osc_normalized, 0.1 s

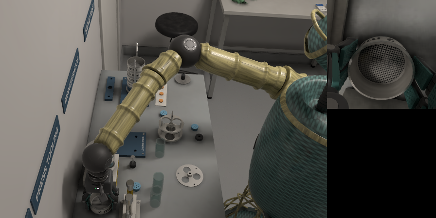R 599 427 825, 0 0 -100, 90 45 0, 76. Camera 187 951 1868, 28 -68 -68, -90 -44 7

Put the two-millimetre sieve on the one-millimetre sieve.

[0.001, 0.000, 0.014, 0.000, 0.000, 0.000, -0.18]
